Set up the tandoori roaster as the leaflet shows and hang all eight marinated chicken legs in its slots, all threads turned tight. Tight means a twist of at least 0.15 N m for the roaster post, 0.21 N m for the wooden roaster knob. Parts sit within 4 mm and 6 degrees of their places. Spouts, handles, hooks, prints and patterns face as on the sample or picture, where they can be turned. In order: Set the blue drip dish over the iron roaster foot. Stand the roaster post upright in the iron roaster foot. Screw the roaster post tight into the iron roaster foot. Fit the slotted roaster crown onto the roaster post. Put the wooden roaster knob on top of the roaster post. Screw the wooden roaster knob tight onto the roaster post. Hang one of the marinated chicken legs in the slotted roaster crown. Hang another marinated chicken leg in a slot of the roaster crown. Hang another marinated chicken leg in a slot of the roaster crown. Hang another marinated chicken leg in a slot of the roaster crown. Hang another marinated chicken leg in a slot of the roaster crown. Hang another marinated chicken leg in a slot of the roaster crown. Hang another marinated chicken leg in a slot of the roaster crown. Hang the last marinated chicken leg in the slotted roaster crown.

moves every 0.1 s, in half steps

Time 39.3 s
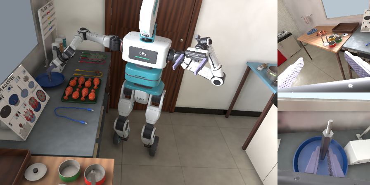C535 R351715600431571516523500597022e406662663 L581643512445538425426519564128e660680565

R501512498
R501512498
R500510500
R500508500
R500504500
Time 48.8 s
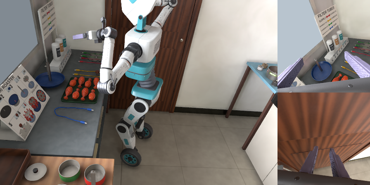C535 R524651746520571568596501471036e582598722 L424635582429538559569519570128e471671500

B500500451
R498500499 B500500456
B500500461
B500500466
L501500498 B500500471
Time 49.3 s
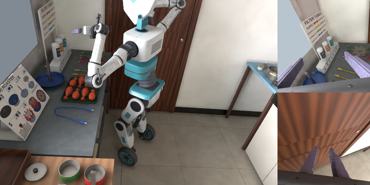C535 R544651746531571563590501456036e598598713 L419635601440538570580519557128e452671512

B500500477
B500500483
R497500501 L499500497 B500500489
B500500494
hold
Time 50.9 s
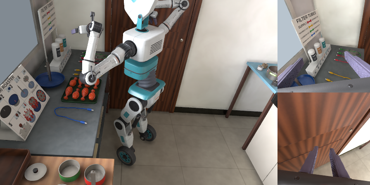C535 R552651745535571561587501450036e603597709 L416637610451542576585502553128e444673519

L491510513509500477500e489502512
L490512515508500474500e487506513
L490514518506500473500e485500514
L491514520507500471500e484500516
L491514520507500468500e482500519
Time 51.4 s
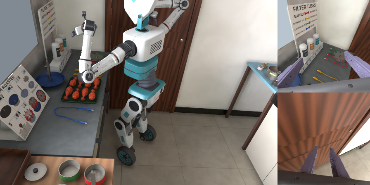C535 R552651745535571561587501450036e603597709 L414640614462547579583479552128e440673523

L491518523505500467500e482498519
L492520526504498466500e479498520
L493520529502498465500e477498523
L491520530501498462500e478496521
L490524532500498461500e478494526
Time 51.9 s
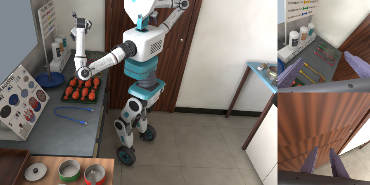C535 R552651745535571561587501450036e603597709 L411646622481556581568448552128e434672528

L492526533497496462500e476494528
L494526534496494463500e478488526
L495530535493494464500e479486524
L495532535490492462500e478482526
L494532534487490462500e478478526
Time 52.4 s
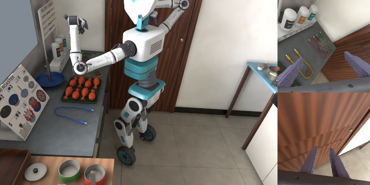C535 R551651745535571561587501450036e603597709 L409654632499566575542432560128e428669536

L493534532485488465500e480474523
L493536529482486466500e480476525
L492536526482484466500e482476526
L490538522480482469500e484472523
L488540518476480471500e485468522
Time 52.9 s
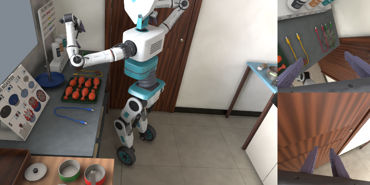C535 R551651745535571562587501450036e603597709 L407664639511577563510436576128e422662543

L485538512475478473500e487462520
L481538506475476476500e490462515
L478536500474474478500e490462515
Re501500498 L475534495474470482500e493460517
Re500498500 L471532490472468484500e494460515
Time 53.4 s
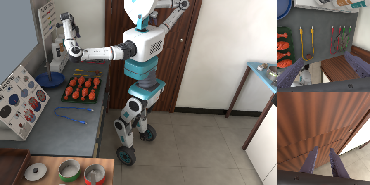C535 R551651745535571561587501450036e603598709 L401674640516588545476459588128e419651548

L470530484473468486500e498462511
L467526478473466489500e498458513
L464522471475466490500e502458508
L461516464476464493500e504464505
L461512461476464496500e504460508
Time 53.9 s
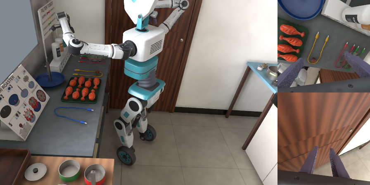C535 R551651745535571561587501450036e603597709 L391680632513595528444484581128e419640552

L460510459478464497500e507462504
L460504456479464498500e508464503
L459502453481464499500e508466503
L462498453483466500500e509468501
L465494452484468502500e510470500
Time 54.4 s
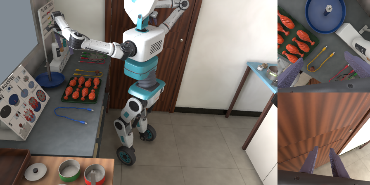C535 R551651745535571561587501450036e603598709 L380681619508599514420498559128e421631553

L468492451486468503500e509474497
L469490453488470504500e509474497
L473490455488472504500e510474500
L475488459491476503500e507480500
L479488464491478503500e508482498
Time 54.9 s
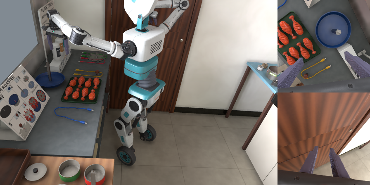C535 R552651745535571561587501450036e603597709 L372678607502600505407501536128e424624552

L482490466493480503500e508482498
L486492471493484503500e508486498
L490492476496488502500e507488497
L492492483496490502500
L493496488
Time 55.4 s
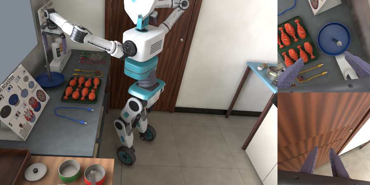C535 R552651745535571561587501450036e603597709 L369676600500600500403500523128e425620551

L496498495
L499500497500498500500
hold
L500500500
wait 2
L493500500500500500460
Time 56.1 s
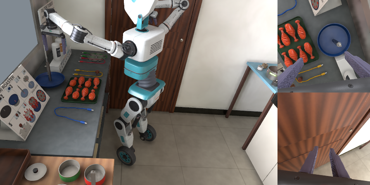C535 R552651745535571561587501450036e603597709 L369676600500600500402500522128e425620551

L483502500500500500460
L468506500500500500460
L457514500
L450526500500500500460
L448536498499500502460
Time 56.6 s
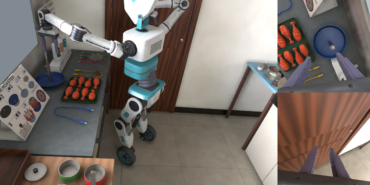C535 R552651745535571561587501450036e603597709 L360679599501600500402501522071e422622559

L455540498499500502465
L465540498
L477530499
L486520500
hold
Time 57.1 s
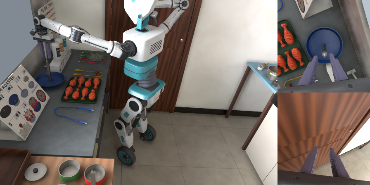C535 R551651745535571561587501450036e603597709 L352688599501600500402501522036e418628567

hold
L500500500
hold
hold
L500508500500502500500
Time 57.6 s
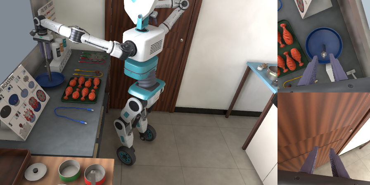C535 R551651745535571561587501450036e603597709 L351689599500600500402500522036e418628567

L500516500
L500530500
L500542500500502500500
L500544500
L500540500
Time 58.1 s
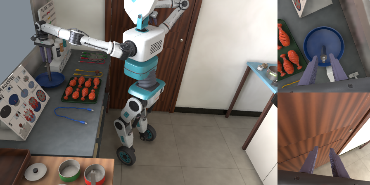C535 R551651745535571561587501450036e603597709 L351698599500600500403500524036e418631565

L500536500
L500530500
L500522500
L500514500
hold
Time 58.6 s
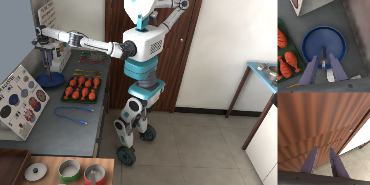C535 R551651745535571561587501450036e603597709 L351704599500600500403500524036e417634564

hold
L500500500500500500464
hold
hold
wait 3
L502500501500508500500
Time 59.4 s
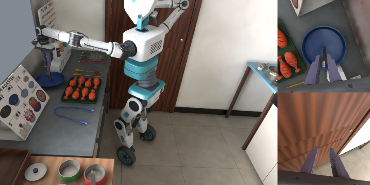C535 R552651745535571561587501450036e603597709 L351705599500600500403500524019e417634564

L500500500500544500500
L500500500500584500500
L500500500500600500500
L500500500500602500500
L502500501500604500500
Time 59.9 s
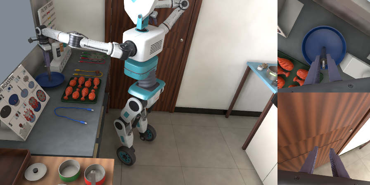C535 R551651745535571561587501450036e603597709 L351705599500600500435500576019e417635563

L502500501500604500500
L500500500500604500500
L500500500500604500500
L500500500500602500500
L500500500500604500500
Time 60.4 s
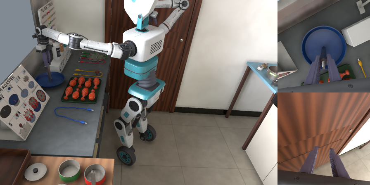C535 R552651745535571561587501450036e603597709 L351705599500600500528500596019e417637562

L500500500500604500500
L500500500500604500500
L500500500500604500500
L500500500500602500500
L500500500500602500500
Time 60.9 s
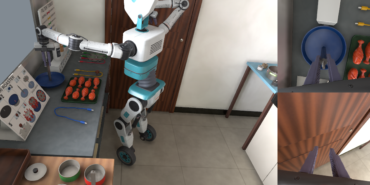C535 R552651745535571561587501450036e603597709 L351705599500600500596500530019e416639562

L500500500500604500500e499498502
L500500500500604500500
L500500500500604500500
L500500500500604500500
L500500500500604500500
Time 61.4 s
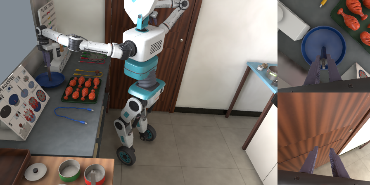C535 R551651745535571561587501450036e603597709 L351705599500600500571500429019e416639562

L500500500500604500500
L500500500500604500500
L500500500500602500500
L500500500500596500500e502494501
L500500500500560500500
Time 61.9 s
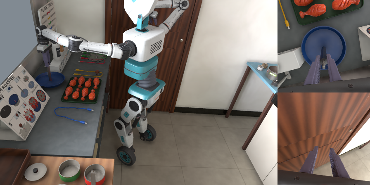C535 R551651745535571561587501450036e603597709 L351705599500600500491500400019e416640562

hold
L500500500500504500500
hold
hold
L500500500500498500512
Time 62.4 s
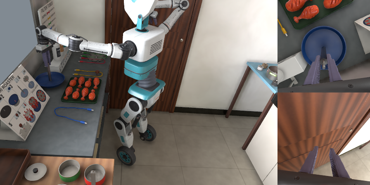C535 R552651745535571561587501450036e603598709 L351705599500600500473500404019e416640562

hold
hold
hold
hold
hold
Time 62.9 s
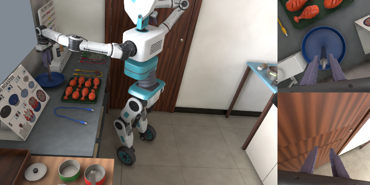C535 R552651745535571561587501450036e603598709 L351705599500600500473500404031e416640562

L500500500500494500500
L500500500500456500500
L500500500500416500500
L500500500500398500500
L500500500500394500500
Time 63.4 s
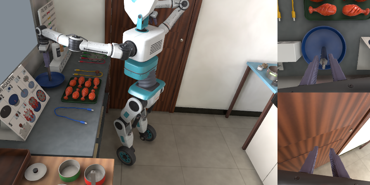C535 R552651745535571561587501450036e603598709 L351705599500600500526500403031e416639562

L499500502500394500500
L499500502500394500500
L502500501500394500500
L500500500500396500500
L500500500500396500500
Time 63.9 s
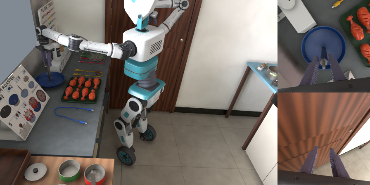C535 R552651745535571561587501450036e603598709 L351705599500600500592500461031e416639562

L500500500500394500500e502490501
L500500500500394500500
L500498500500394500500
L500500500500394500500
L500500500500394500500
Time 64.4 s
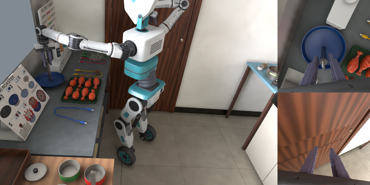C535 R551651745535571561587501450036e603597709 L351705599500600500576500565031e416638563

L500500500500396500500
L500500500500396500500
L500500500500394500500
L500500500500394500500e502492501
L500500500500394500500
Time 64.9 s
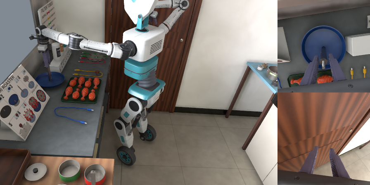C535 R551651745535571561587501450036e603597709 L351705599500600500486500599031e417637563

L500500500500394500500
L501500498500394500500
L501500498498396499500
L500500500498396499500
L500500500500394500500e499490504
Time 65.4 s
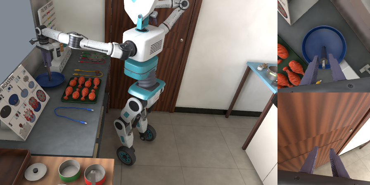C535 R552651745535571561587501450036e603597709 L351705599500600500409500541031e417636563

L500500500500394500500
L500500500500402500500
L500500500500440500500
L500500500500480500500
hold
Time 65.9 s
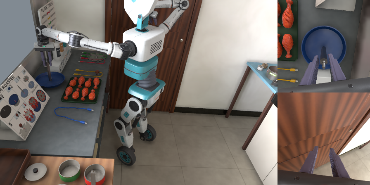C535 R551651745535571561587501450036e603597709 L351705599500600500403500475031e417635563

L500500500500500500469
hold
hold
hold
hold
hold
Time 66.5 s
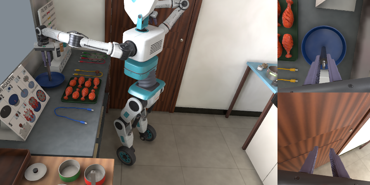C535 R552651745535571561587501450036e603597709 L351705599500600500403500475019e417635563

L500500500500508500500
L500500500500544500500
L500500500500584500500
L500500500500602500500
L500500500500606500500
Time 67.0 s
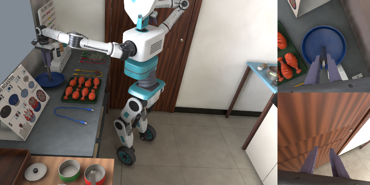C535 R552651745535571561587501450036e603597709 L351705599500600500407500537019e417636563

L500500500500606500500
L500500500500606500500
L500500500500606500500e503496499
L500500500500606500500
L500500500500606500500
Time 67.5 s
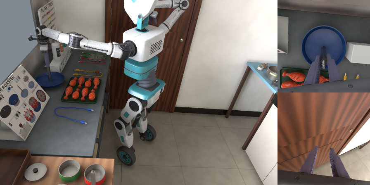C535 R552651745535571561587501450036e603597709 L351705599500600500482500598019e417636563

L500500500502606501500
L500500500500606500500
L499500502500606500500
L499500502500606500500
L499500502500604500500
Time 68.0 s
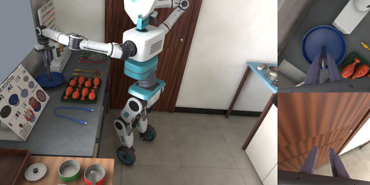C535 R552651745535571561587501450036e603597709 L351705599500600500574500567019e416638563

L500500500500606500500
L500500500500606500500
L499500502500606500500
L501500503501606498500e501500503
L501500503501606498500
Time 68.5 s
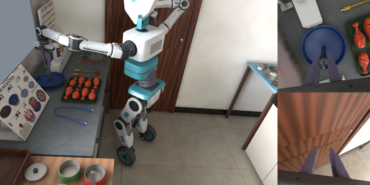C535 R552651745535571561587501450036e603597709 L351705599500600500599500483019e416639562

L502500501501606498500
L502500501501606498500
L502500501501606498500
L502500501501606498500
L502500501500606500500
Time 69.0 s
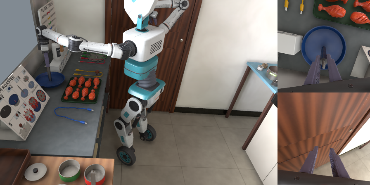C535 R551651745535571561587501450036e603597709 L351705599500600500538500408019e416640562

L502500501500606500500e499496502
L502500501500598500500
L502500501500560500500
L502500501500522500500
hold
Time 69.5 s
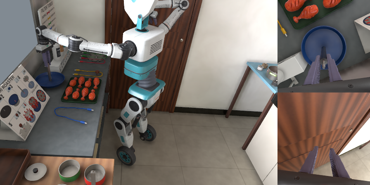C535 R551651745535571561587501450036e603597709 L351705599500600500471500404019e416640562

hold
L502500501500498500512
hold
hold
L500500500
L499500497500492500500
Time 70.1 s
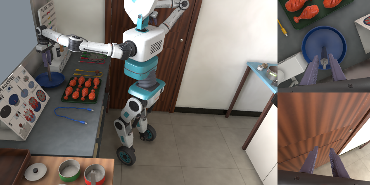C535 R552651745535571561587501450036e603597709 L351705600500600500473500404031e416640562

L498502499500454500500
L498500499500414500500
L500500500500398500500
L500500500500396500500
L500500500500394500500
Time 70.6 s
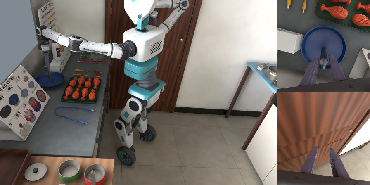C535 R552651745535571561587501450036e603597709 L351705599500600500544500410031e416640562

L500500500500394500500
L500500500501394498500e499494504
L500500500501394498500
L500500500500396500500
L500500500500396500500
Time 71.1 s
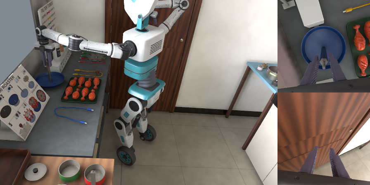C535 R552651745535571561587501450036e603597709 L351705599500600500599500489031e416639562

L500500500500394500500
L500500500500394500500
L502500501500394500500e503488499
L502500501500394500500
L500498500500396500500
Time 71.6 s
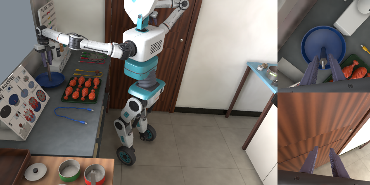C535 R552651745535571561587501450036e603597709 L351705599500600500562500578031e417637562

L498500499500396500500
L498500499500394500500
L500500500500394500500
L502500501498394499500
L500500500498394499500
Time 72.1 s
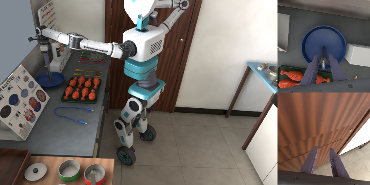C535 R552651745535571561587501450036e603597709 L351705599500600500458500591031e417637563

L500500500500394500500
L500500500500394500500
L500500500500396500500e503488502
L500500500500396500500
L500500500500394500500
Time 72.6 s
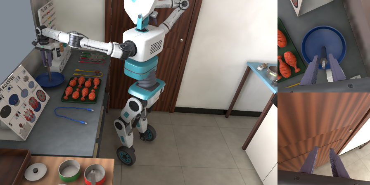C535 R552651745535571561587501450036e603597709 L351705599500600500401500513031e417635563

L500500500500402500500
L500500500500440500500
L500500500500478500500
hold
L500500500500500500469
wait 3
